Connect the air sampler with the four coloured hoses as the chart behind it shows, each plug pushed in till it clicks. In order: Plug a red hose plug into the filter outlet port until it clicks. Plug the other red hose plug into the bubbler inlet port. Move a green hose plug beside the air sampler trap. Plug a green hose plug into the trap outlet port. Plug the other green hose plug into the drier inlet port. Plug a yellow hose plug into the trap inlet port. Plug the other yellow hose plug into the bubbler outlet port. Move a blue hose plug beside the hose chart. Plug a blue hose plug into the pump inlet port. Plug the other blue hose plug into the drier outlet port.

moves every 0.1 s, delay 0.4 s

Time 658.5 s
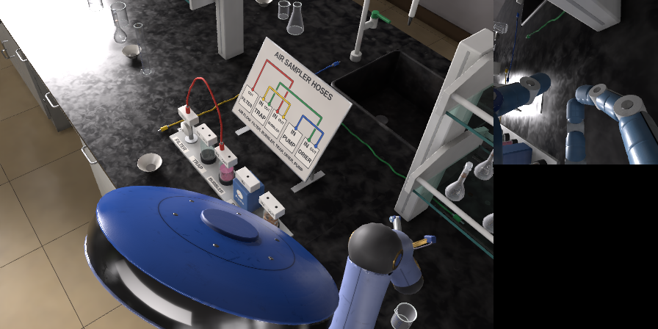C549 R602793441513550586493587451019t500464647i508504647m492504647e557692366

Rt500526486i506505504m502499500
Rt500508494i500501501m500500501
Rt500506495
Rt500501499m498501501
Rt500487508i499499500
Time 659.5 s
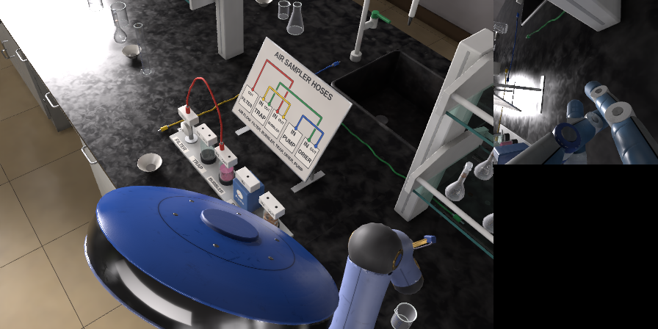C549 R602793441513550586493587451024t500525636i513513655m485508655e557692366

Rt500485505
Rt500485504
Rt500484503
Rt500484503
Rt500484502
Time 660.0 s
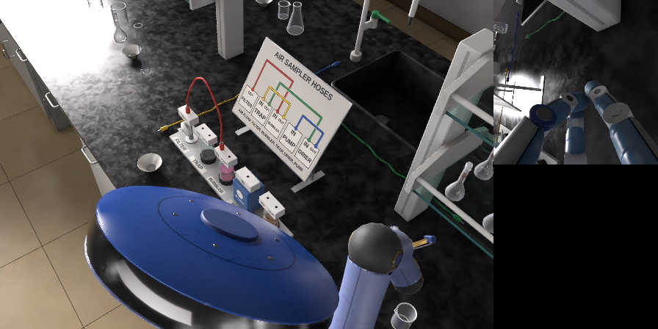C549 R602793441513550586493587451010t500504646i513512655m485508655e557692366

Rt500484501
Rt500486498
R505504501501501499500t500489496
R512511502502501498500t500492496
R521518504503500496500t500495497
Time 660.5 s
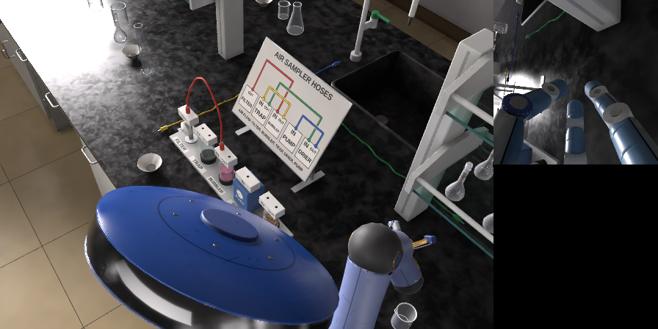C549 R602793441513550586493587451021t500479651i513512655m485508655e557692366

R529524505504501494500
R534527507505501494500t500501499
R536527509505501494500t500503498
R538524512505501494500e523539524
R539521515505500495500e522537519
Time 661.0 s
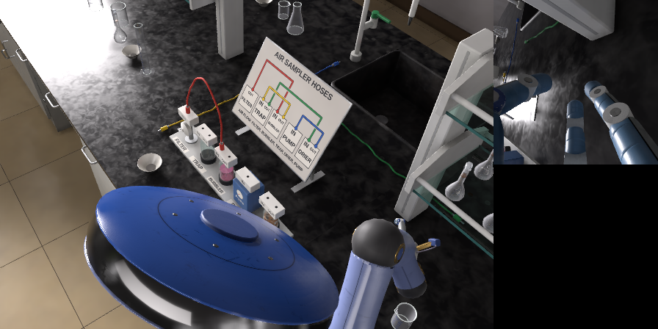C549 R607797442515547587495588453030t500466647i513512655m485508655e561697371

R539516519e523533512
R539512522503500498500e521529508
R539508524503499499500t500499500e521529505
R539508525502499499500t500498501
R540507525502499499500
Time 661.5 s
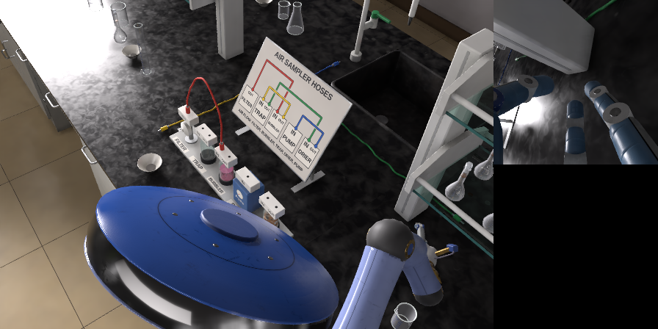C549 R628811448520538590504592461029t500468645i513512655m485508655e574717385

R540506525t500498501
R538506524502500499500
R537506523502500499500e519538498
R531505520
R522503515501500499500t500501500
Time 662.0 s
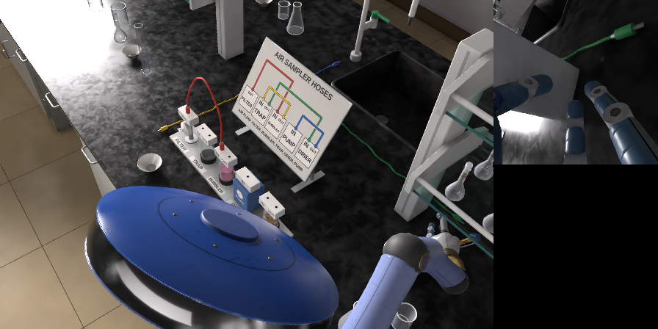C549 R651817462518533592507593465030t500466646i513512655m485508655e586734387

R512501508
hold
Rt500501499
hold
R501499500
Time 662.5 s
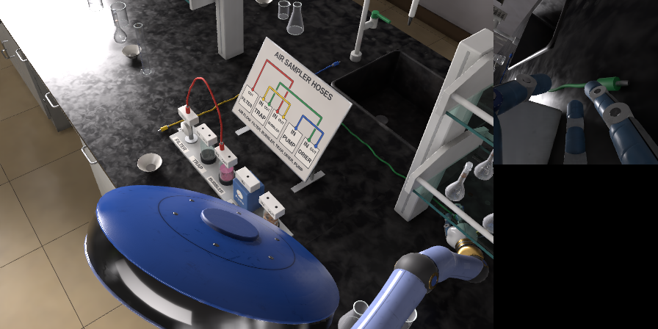C549 R667820472517532593508594467030t500466646i513512655m485508655e596752385

hold
R500501503
R500504511501499500500t500500501
R499507517t500499501
R499509520
R499509518
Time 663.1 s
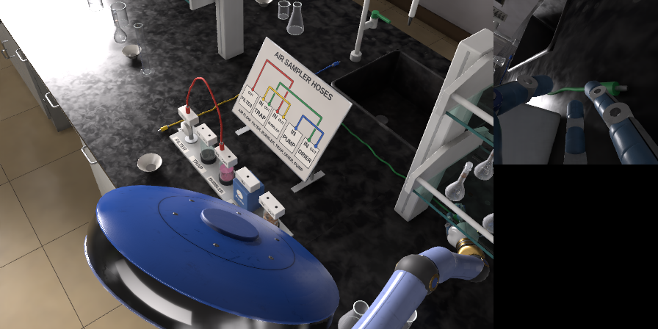C549 R668820473518531593508594467029t500467645i513512655m485508655e597753385

R500509510
R500509503
R499510500
R499510500
R500508501t500501500
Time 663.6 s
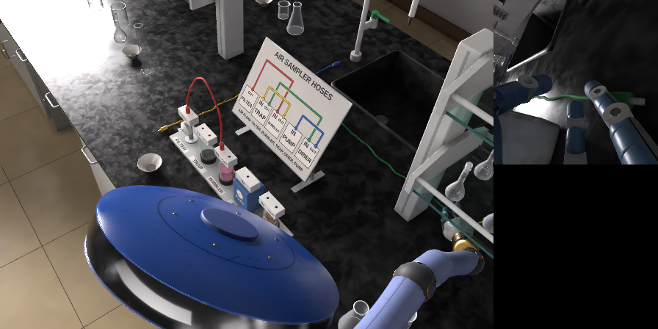C549 R667823480517531594508594468030t500466646i513512655m485508655e598763384

hold
hold
R499505500t500499500
Rt500498501
hold
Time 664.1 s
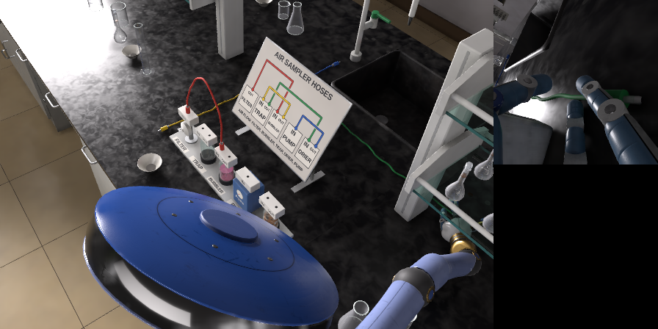C549 R668826482517530594509594468027t500466646i514501654m485508655e598767384

R499502501
R499495501
R499489501500502501500
R499490502500506501500
R498494503500509500500e487485512
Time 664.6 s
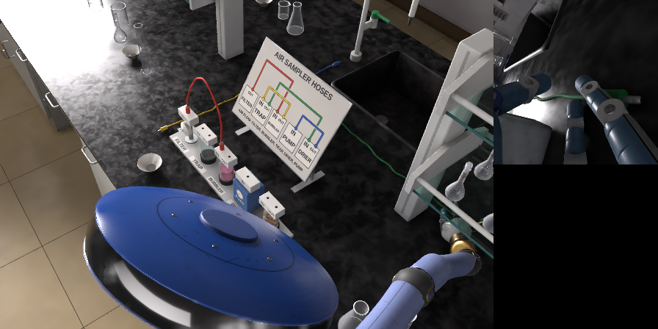C549 R668826482517530594509594468028t500465647i514501654m485508655e598767384

R498498504499510500500
R498499505499510500500t500501499
R498499504499510500500t500502499
R498499504499511500500t500503498
R498499504499511500500
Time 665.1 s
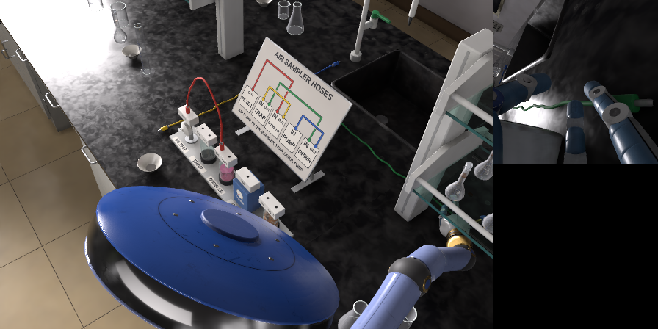C549 R667823483526531592505594467030t500465647i512512655m485508655e595760387

R498501503499509500500
R499504502500506500500
R499508502500504500500
R500510501t500499501
R500509500t500498501
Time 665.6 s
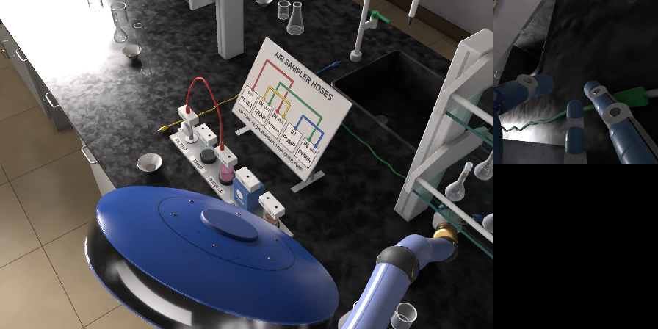C549 R667823485542532585498594465028t500468645i513512655m485508655e588755392

Rt500498501
Rt500498501
Rt500498501
hold
R500503498
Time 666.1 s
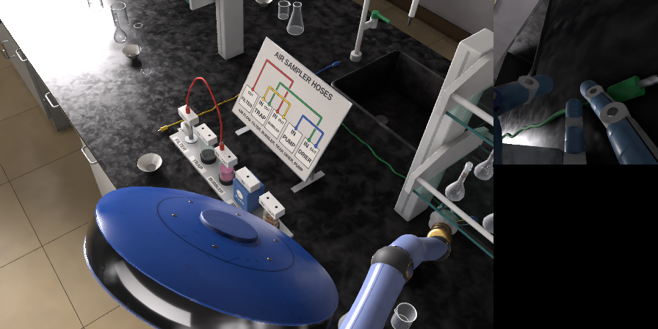C549 R667826486546532582496594465025t500467646i511507655m486505655e586758393

R498503494
R496503488
R493503481499498501500
R491502475498495501500
R489502471497492502500
R487502469497490502500
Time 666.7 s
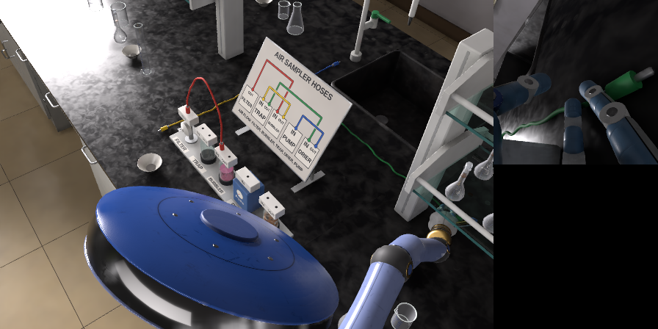C549 R666826484547532582496594465026t500464647i511507655m486504655e585757393

R485502469497490502500e503482494
R484502470497492502500e500484496
R483502470497492502500e501484495
R485502471497493502500e503486494
R487501476497494502500e502489495
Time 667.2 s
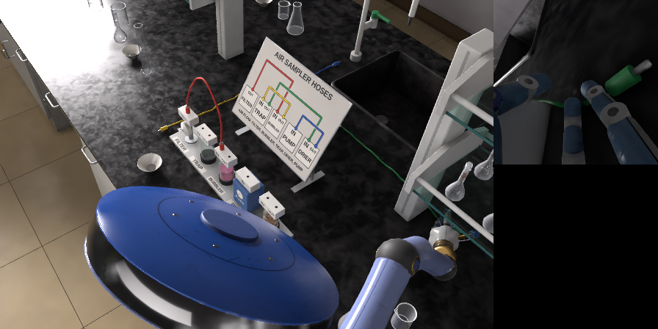C549 R661827472538535586499593463026t500464647i511509655m487503654e586747392

R490502483498495501500
R494502491
hold
hold
hold
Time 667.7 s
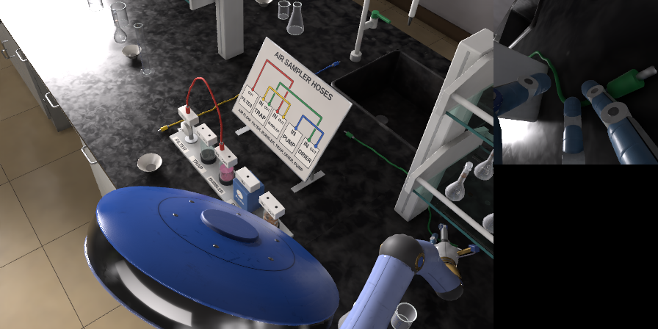C549 R652827457527540588502591459026t500464647i512509655m488503654e586738389

R490501496498500501500
R480501492496502502500
R474500490495503502500
R471501489494503502500
R469501488494502503500
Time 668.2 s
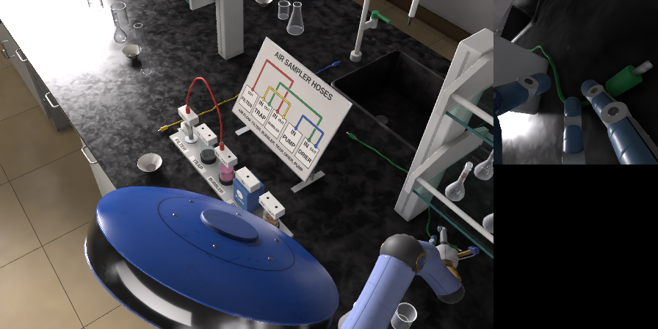C549 R651827455525540588503591458026t500464647i512509655m488503654e586738389

R468500488493502503500
R468500489493502503500e475481502
R467500489492502503500
R466500488491501503500
R466500487491500503500
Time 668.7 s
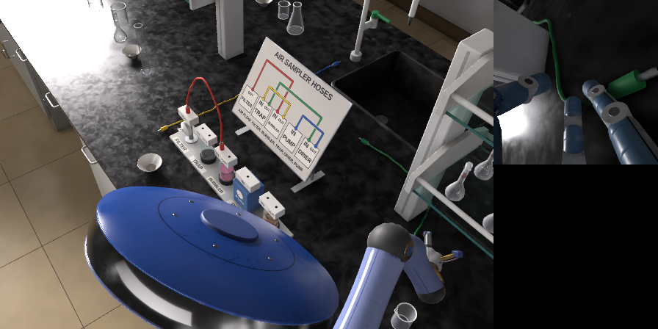C549 R636826449528549583497586450026t500464647i513510655m489503654e577728390

R466501487491500504500
R466501488490500504500
R465500488490499504500
R465500488490499504500
R465500487489500504500
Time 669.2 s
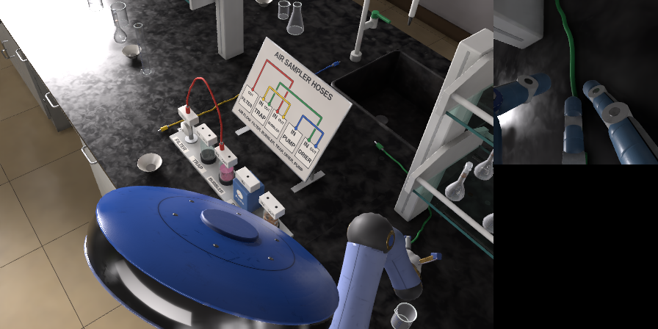C549 R619826442528561574492578438026t500464647i513510655m489503654e564717389

R467498488490500504500
R475487490492499504500
R485476493494499503500
R492473496496499502500
R496477498497500501500
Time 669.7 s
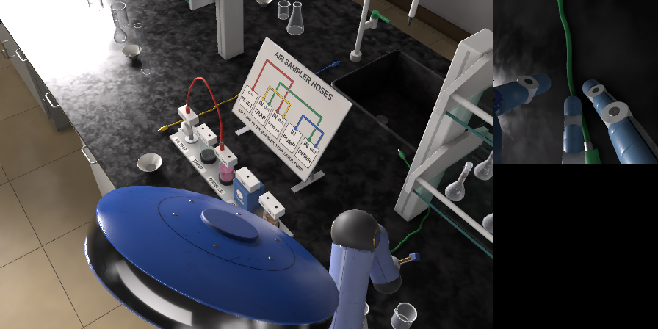C549 R603826436524574563488567427026t500464647i513510655m489502654e554707384

R499487500
Rt500501499
Rt500502499
Rt500503499
Rt500488500i511502501m491506501
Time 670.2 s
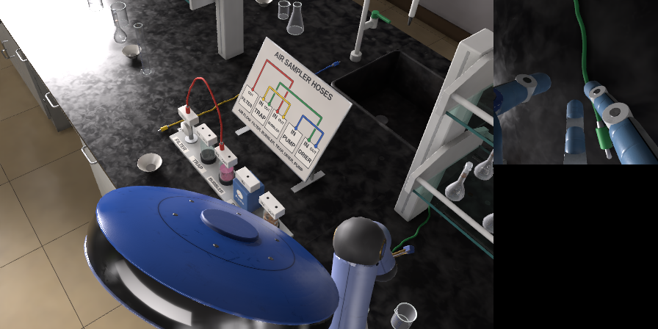C549 R594815433520581556486559420030t500464647i512512655m485508655e551694371

Rt500502499i510501501m493505500
Rt500503499i508500500m495504500
Ri500499499m501500498
Ri497498498m505497497
Ri495497497m506496497
Rt500499501i495497497m507496496
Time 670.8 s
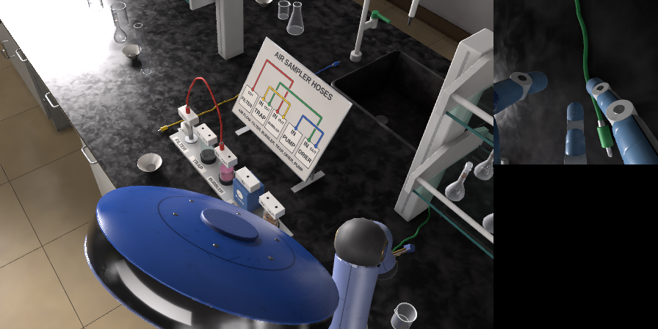C549 R594815433520581555485558420041t500460646i519512656m480511656e552694370

Ri494497497m507496496
Ri494497496m506496496
Rt500499501i494497496m505497496
Rt500498501i495497496
Ri497498497m502499498
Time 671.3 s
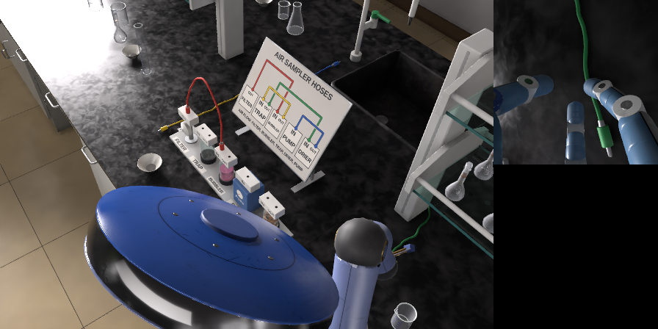C549 R594815433520581555485558420029t500467645i516509653m485508652e552694370

hold
R500499499500499500500
R499500498499496501500
R498500498497494502500
R497499497495490502500
R497498495495486503500
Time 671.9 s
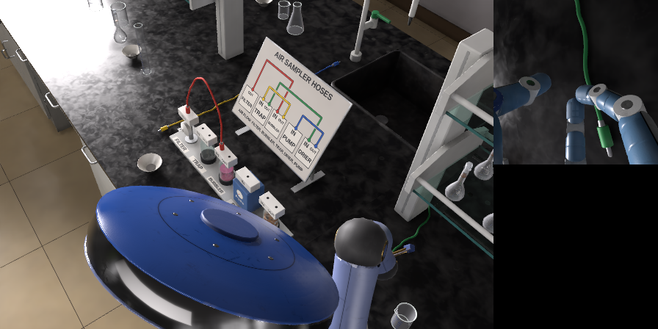C549 R594815433520581555485558420019t500464647i508504647m493504647e552694370

R497498495495484503500
R497498495494483503500e515500493
R496499495493483503500
R495501494491483502500
R495502494490484501500
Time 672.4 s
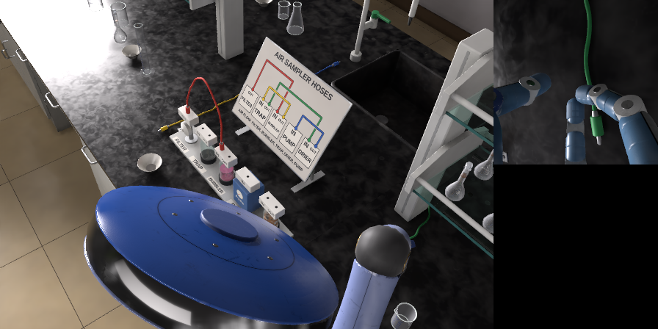C549 R593814431507585552499552415019t500464647i508504647m493504647e561692364

R495502494490484500500
R496502494490484499500
R496504495489485498500
R495505496489486497500
R494505496489486496500
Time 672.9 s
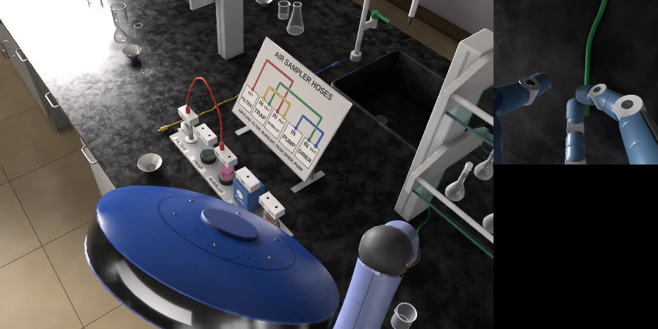C549 R589815427490592538524539411019t500464647i508504647m493504647e562693365

R495504496489487495500
R496504496490488496500
R496504497492491497500
R497503498495494498500
R498501499497496499500
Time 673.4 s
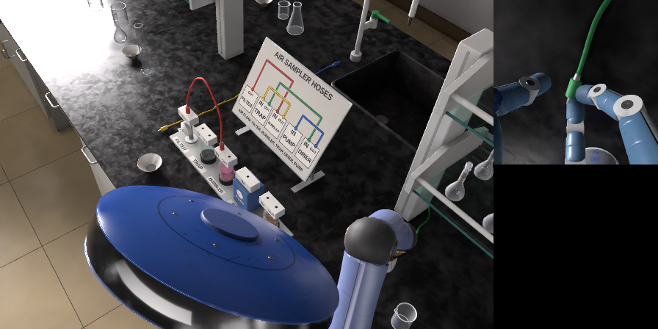C549 R587817424487598516550520416019t500464647i508504647m493504647e557696372

hold
hold
hold
R501507500498498502500
R501514500496495505500
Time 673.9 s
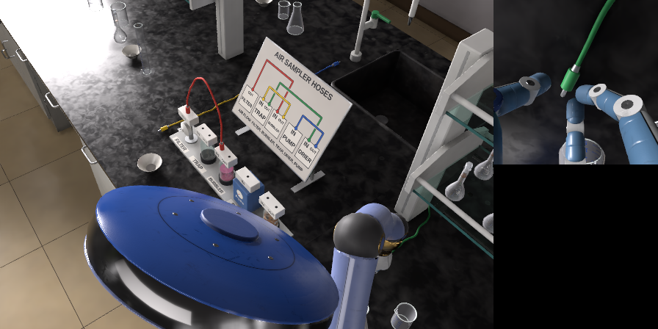C549 R585819422490599504561509422019t500464647i508504647m493504647e553699376

R500518500495494506500
R500518499496495505500
R499516499498497503500
R498512499
R498507500
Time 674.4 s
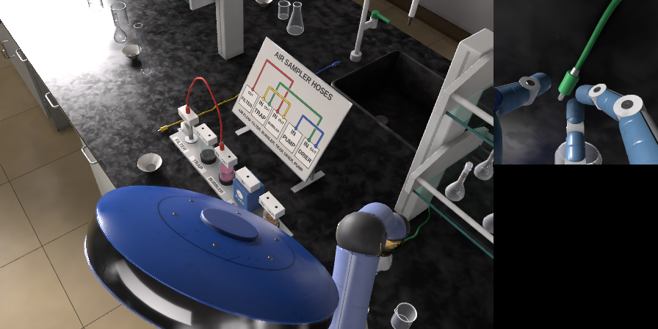C549 R585823422485599499565509424019t500464647i508504647m493504647e555702379

hold
hold
R500502499i501500501
R500503499i501500502
Ri502501503
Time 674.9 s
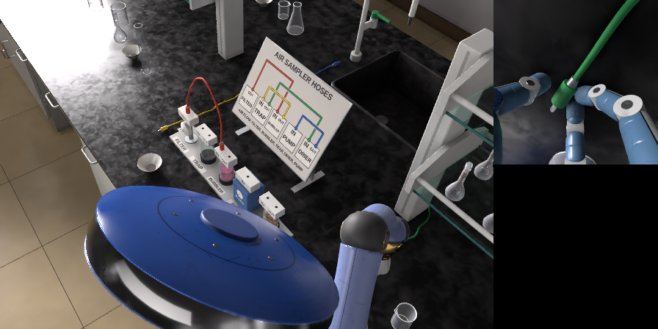C549 R585829422482598496567509427019t500464647i507504646m492504647e558708384

Ri503502504m502501500
Ri505503504
Ri507505504m502501500
Rt500510500i509506504
Rt500516502i510507503
Rt500516501i511508503m501500499
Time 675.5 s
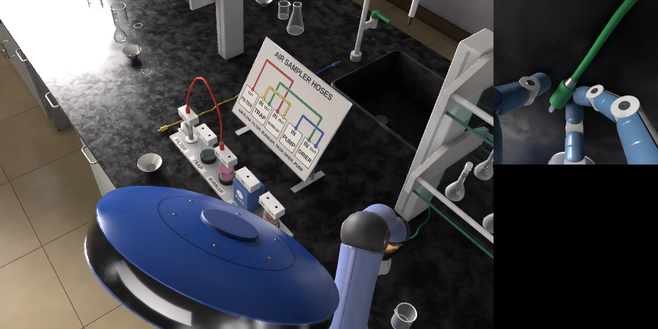C549 R585829422482598496567509427018t500464647i505503646m492503647e559708384

Rt500518499i512509503m501500499
Rt500520496i511508504m501498499
Rt500521495i510505505m501496499
R501504499t500524492i506500504m501491498
Rt500528487i502493502m501486497
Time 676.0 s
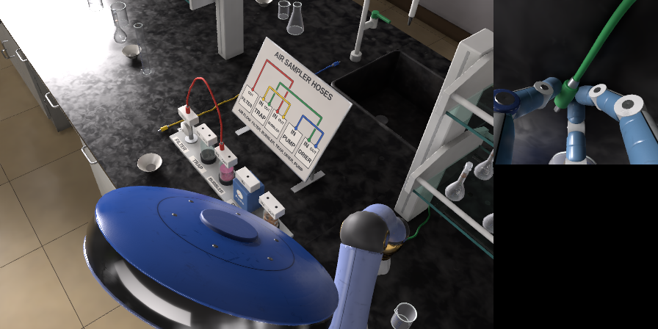C549 R584829422482598496567509427012t500477649i508505646m493505647e559708384

Rt500531482i499488501m501481495
hold
Rt500506495i499494499m500493498
Rt500509492i499491497m502489497
Rt500511491i500488496m503486495
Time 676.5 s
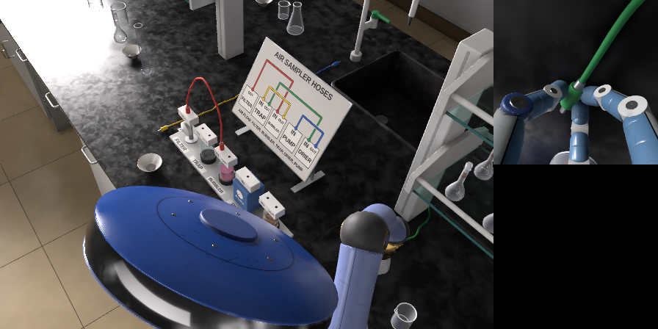C549 R584828422482598496567510427011t500484650i509509647m493510648e559707383

Rt500518488i500486496m504485494
R498501499t500527484i501485496m505484493
R498498500t500530484i501485497m506485493
R499494500
R500489500
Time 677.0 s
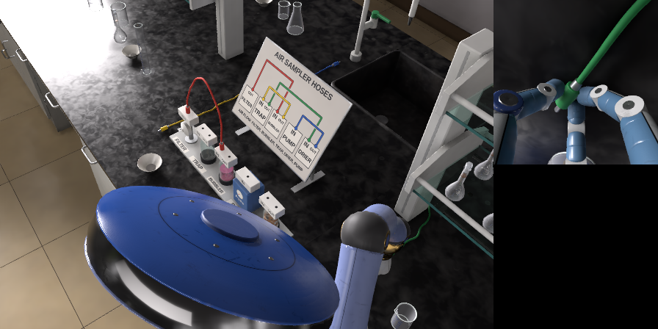C549 R585829422482598496567509427010t500479649i507506646m492506647e559708384

R500480499502500499500
R499471499505501499500
R496461500510501498500
R495453500514501496500
R494448500516500495500
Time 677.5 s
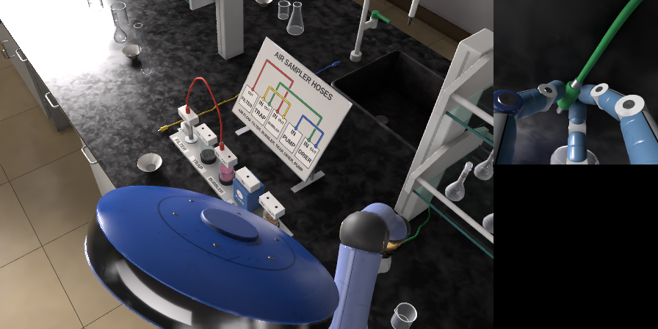C549 R585826422482598496567509427010t500481647i509506647m493506647e558706383

R493448502516499496500
R493449503515498496500
R493449504516498495500
R493449506516498494500
R493449507516497493500
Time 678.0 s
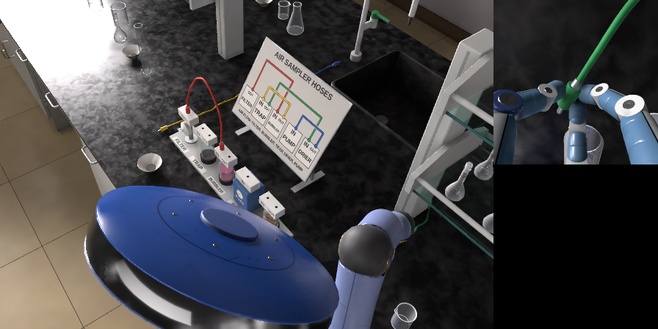C549 R582801423489598519568522430010t500481647i509506647m493506647e552690363

R492449509515496493500
R492450509515496493500
R492451511515497492500
R492451513514497492500
R492451514513496492500
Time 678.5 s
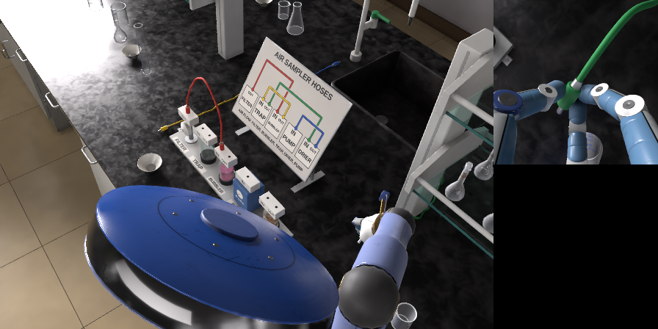C549 R579776426497589545573532440010t500481647i509506647m493506647e547679336

R492451516512496492500
R492451517511497492500
R492452518511497492500
R493454520509498493500
R493457520508498494500
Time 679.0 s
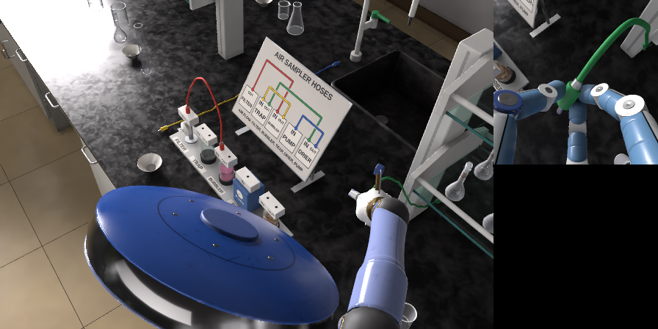C549 R575746434507573568583534455010t500481647i509506647m493506647e544678319

R494467517506498495500
R496477512504499497500
R498488506
R499495502
hold
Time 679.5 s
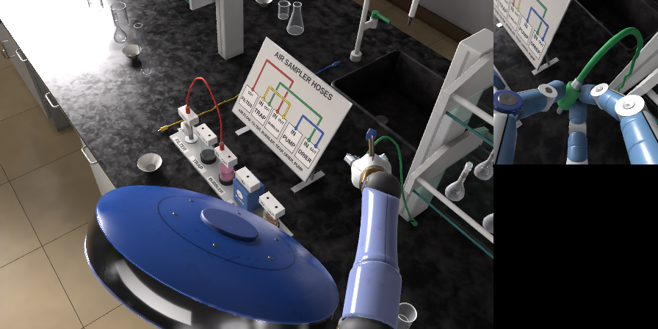C549 R571721444512560579589529465010t500481647i509506647m493507647e542678316

hold
hold
hold
R500500500
hold
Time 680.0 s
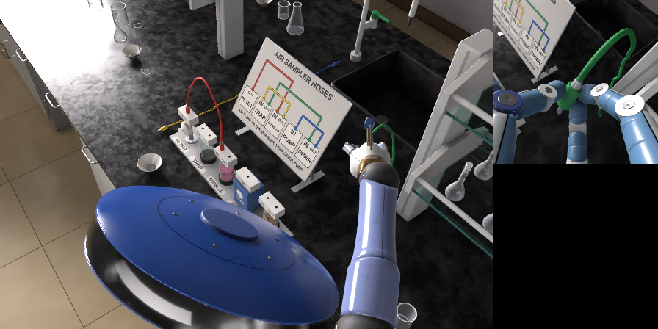C549 R570716447513558581589529466010t500481647i509506648m493507647e542678317

hold
hold
hold
hold
hold
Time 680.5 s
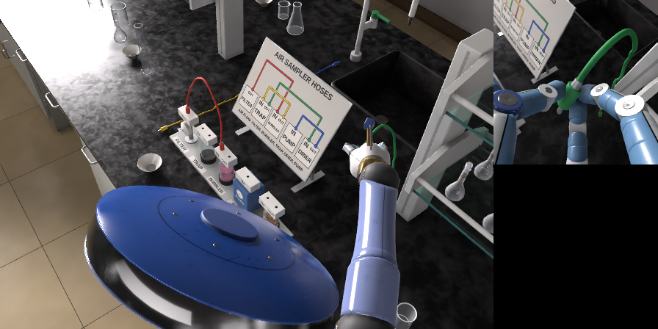C549 R570716447513558581589529466010t500481647i509506648m493507647e542678317

hold
hold
hold
hold
hold
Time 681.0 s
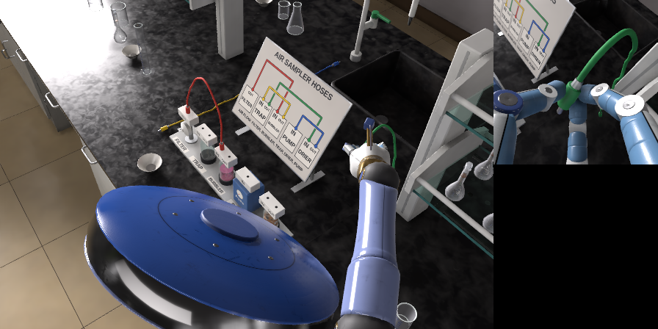C549 R570716447513558581589529466010t500481647i509506648m493507647e542678317

B495501500
B487503500
B479505500
B471506500
B463507501
B456509501
B451511500
B446512500
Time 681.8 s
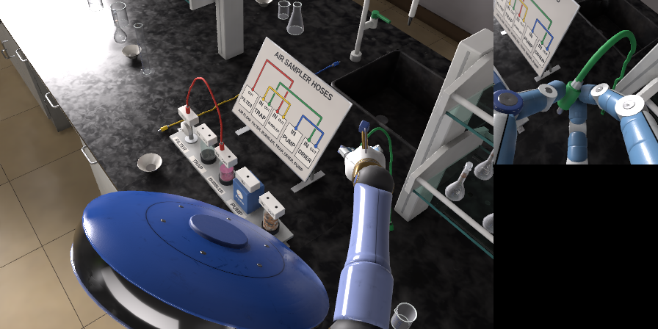C549 R566716444513558581589529466010t500481647i509506648m493507647e537678314

B442512501
B439513501
B438513501
B437513501
B438513501
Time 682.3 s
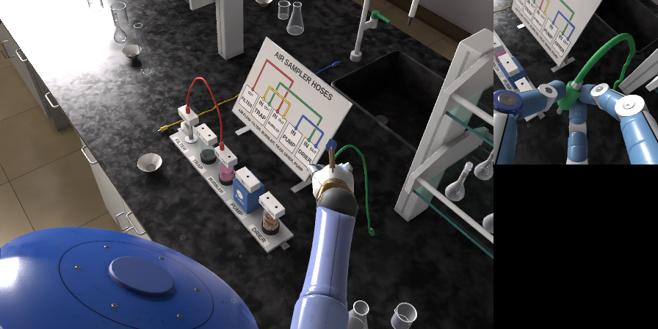C549 R548716431513558581589529466010t500481647i509506648m493507647e517678300

B441513500
B445512500
B449511501
B455509501
B462508500
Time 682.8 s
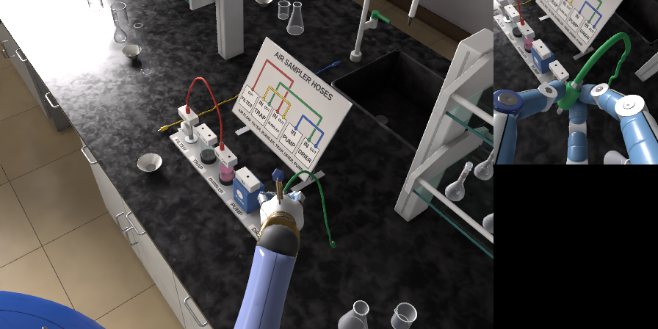C549 R519716411512558581590529466010t500481647i509506648m493507647e489678280

B470507500
B477505501
B485503501
hold
B499501499
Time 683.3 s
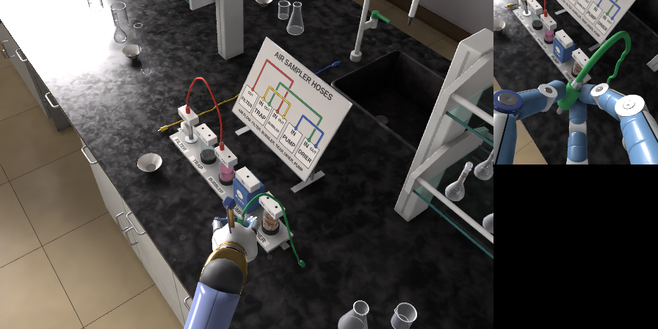C549 R496716395512557581590529466010t500481647i509506648m493507647e467678264

B500504498
B499507496
B498509495
B498511494
B498514492
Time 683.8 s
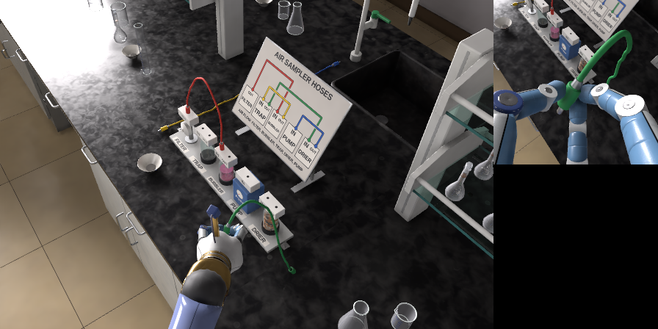C549 R489716390512557581590529466010t500481647i509506648m493507647e461678260

B497517491
B496520490
B495523489
B495525487
B495527486
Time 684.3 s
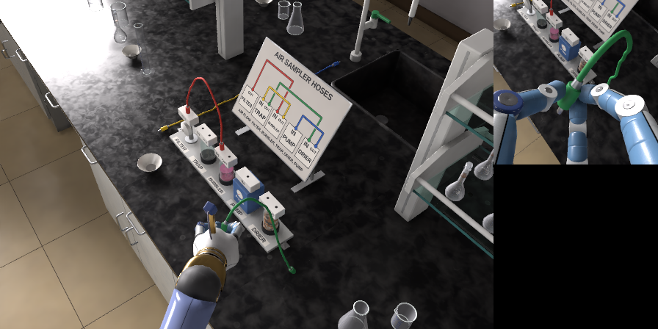C549 R487716392514557581589529464010t500481647i509506648m493507647e457678263

B494529485
R500500500 B494531484
B494534483
B493536481
B493537480
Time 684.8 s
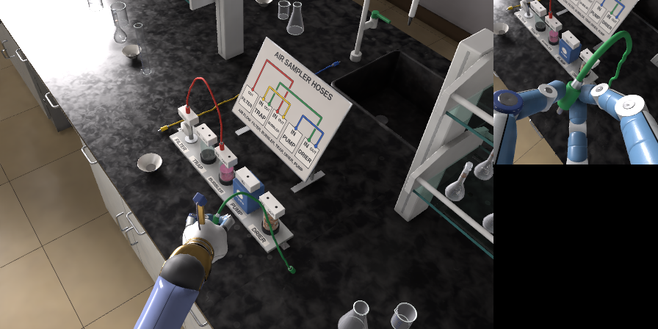C549 R483716397517557580587529461010t500481647i509506648m493507647e446678270

B493539480
B492541479
R499500501500500499500 B492542478
B492543478
B492544477
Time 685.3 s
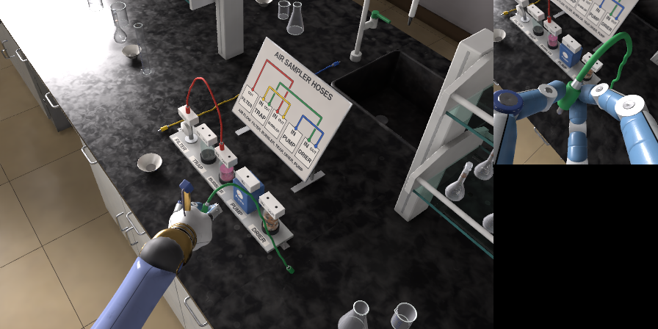C549 R476716405523557579584529455010t500481647i509506648m493507647e431678280

B491546477
B491547476
B491547476
B491548475
B492547475
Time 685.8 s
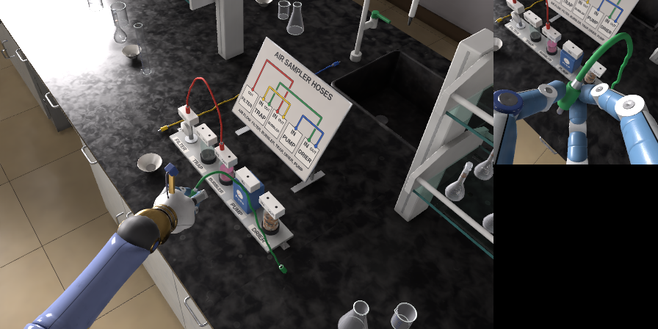C549 R469716414529557577581528448010t500481647i509506648m493507647e414678294

B492548475
B491549475
B491548475
B491548476
B491548476
